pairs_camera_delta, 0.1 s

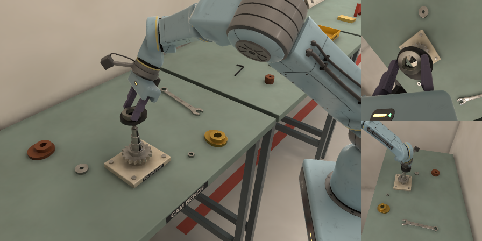R -130 -38 856, -45 83 33, -43 -52 74, 45. Camera 639, 0 -82 -58

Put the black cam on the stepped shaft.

position x=+1 y=+2 z=+0 rotation rx=-0.1 ry=+0.1 rz=+0.0 grip=-9
